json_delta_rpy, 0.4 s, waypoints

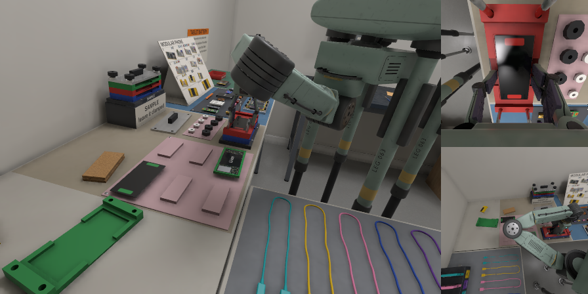R 366 -238 59, 0 0 -100, 72 -69 0, 67. Base. Camera 867 466 381, -45 -76 -46, -88 47 9

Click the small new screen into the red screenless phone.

{"arm": {"position": {"x": -0.2, "y": 0.9, "z": 5.5}, "rotation": {"roll": 0.0, "pitch": 0.0, "yaw": 0.2}, "grip": 0.64}, "base": {"forward": -0.3, "left": 0.0, "turn_left": 0.0}}
